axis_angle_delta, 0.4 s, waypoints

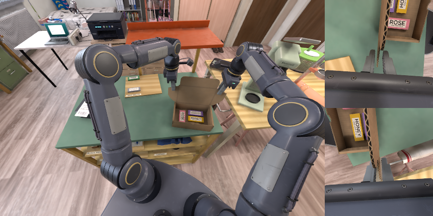R 603 -49 197, -4 13 -99, 96 28 0, 11. L 525 194 197, 4 -13 -99, -95 -30 0, 16. Base. Camera 42 33 649, 55 27 -79, 43 -90 0

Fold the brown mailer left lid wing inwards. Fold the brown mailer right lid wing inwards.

right position: 0.0 0.0 0.0; rotation: 0.05 -0.18 0.98 0.5; gripper: 0.0
left position: 0.0 0.0 0.0; rotation: -0.24 -0.61 -0.76 0.5; gripper: 0.0
base: 0.0 0.0 0.0
